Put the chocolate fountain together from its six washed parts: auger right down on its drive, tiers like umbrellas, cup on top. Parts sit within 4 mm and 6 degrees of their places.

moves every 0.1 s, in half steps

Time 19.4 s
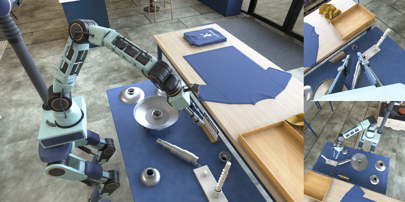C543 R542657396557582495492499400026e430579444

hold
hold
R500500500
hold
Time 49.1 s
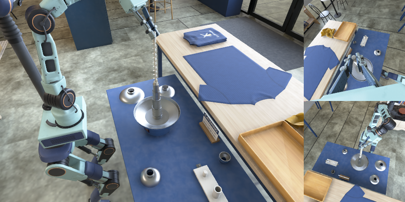C543 R497590461552576461440500420014e391565444

hold
hold
R500506500
R500516500
R500538500
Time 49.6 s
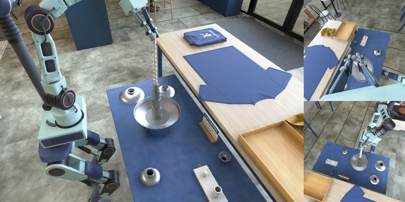C543 R497592461552576461440500420014e390565443

R498558500
R498576500
R498590500500502500500
R498596500
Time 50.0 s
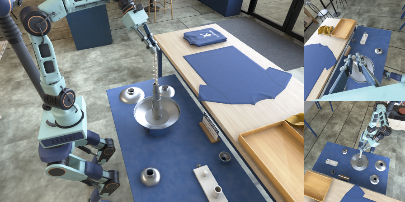C543 R497610461552576460439500421014e389564440

R498598500502500500500
R498596500502500498500
R496594500
R496586502
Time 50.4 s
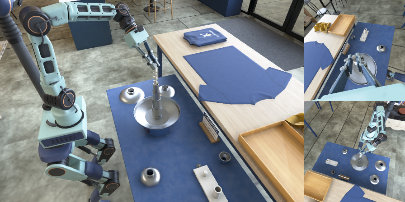C543 R497632461553575460439501421014e388564439

R498576500
R498560500
R498546502
R498536500
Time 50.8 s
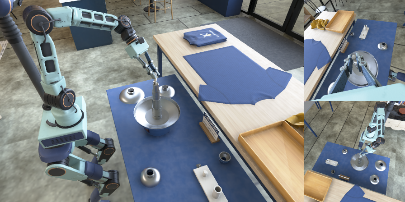C543 R496644461553575460439501421014e390565442

R500530500
R500520500
R500512500
R500504500
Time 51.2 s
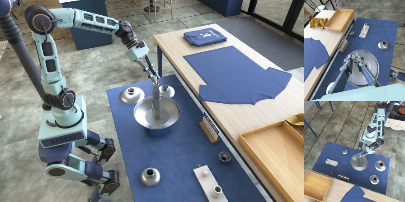C543 R497648461553575460439501421014e391565444

hold
hold
R500504500
R500508500
R500508500
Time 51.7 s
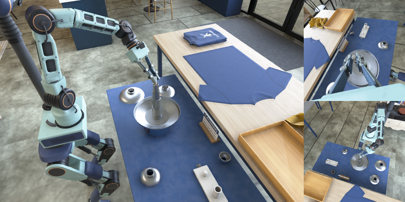C543 R497649461553575460439501421014e391565444

R500506500500502500536
R498504500
R500502500500500500500
R500500500
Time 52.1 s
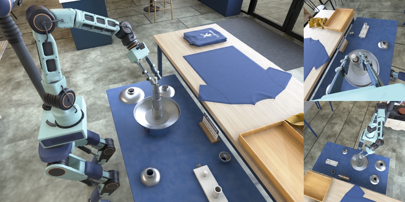C543 R497650461552575460439501421044e391565445

hold
hold
hold
R496496502
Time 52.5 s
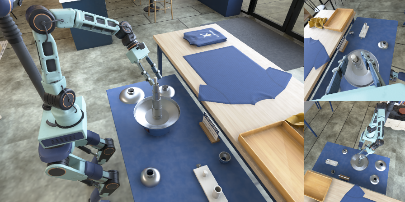C543 R497650461552575460439501421051e391565445

R492488506
R483474513
R475464519
R471464527
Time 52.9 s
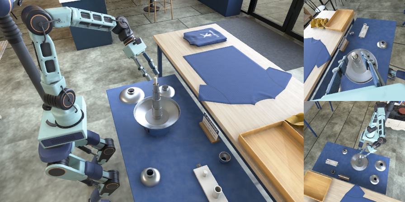C543 R492644465553575460439501421051e389565442

R470472535
R468486548
R463500564500498500500
R460520578500496502500
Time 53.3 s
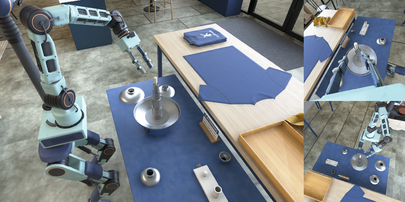C543 R484642477553575461440501420051e388565443

R458534584500496502500
R460546586500494500500e499508556
R460554584500494500536
R460562578502492502500
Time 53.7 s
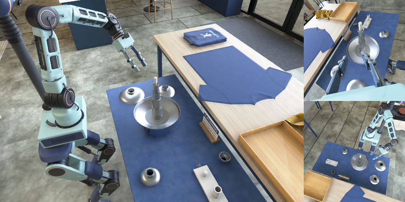C543 R475653496554576463443501418057e388566454

R463568572502492502500
R463572566502492502500
R461576564502492502500
R461580558500492502500
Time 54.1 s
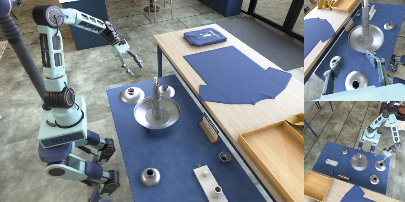C543 R467669510555576467448501415087e388570467

R460582554500492502500
R460582550502492502500
R458584548502492502500
R456584546502492502500
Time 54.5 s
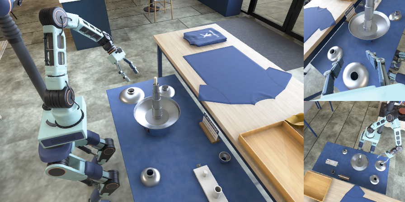C543 R457688521556577470453500412087e386577481

R456582548502492502500
R456580550502494500500
R456580552502494500500
R458572550
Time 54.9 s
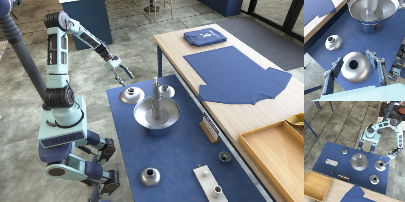C543 R448706532558577473457500410087e383587494

R464562546
R470548537500498502500
R477536527
R487522517
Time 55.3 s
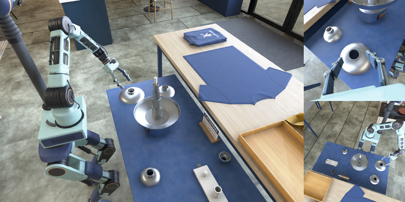C543 R441716540558577473458500409087e380596503

R494512510
hold
R498500500
hold
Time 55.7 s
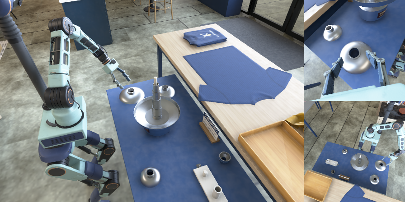C543 R441717540557577473458500409087e380597504

R500500500
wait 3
R502504498
R508508498
R518520493
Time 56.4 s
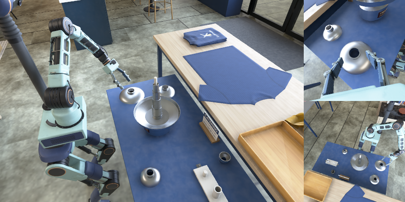C543 R442718540557578474458500409087e380598504

R524532491
R526536489502498500500
R527536487
R524530489
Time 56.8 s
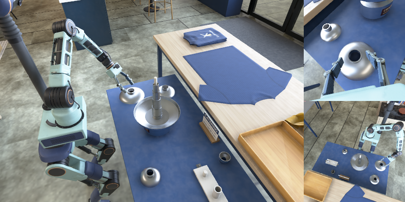C543 R447725538558578474459501409087e382601507

R518524493500500500466
R510514496
R506506498
hold
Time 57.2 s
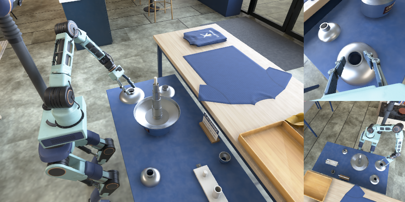C543 R450729537558578474458501409063e384604509

hold
hold
R500494500
R500484500
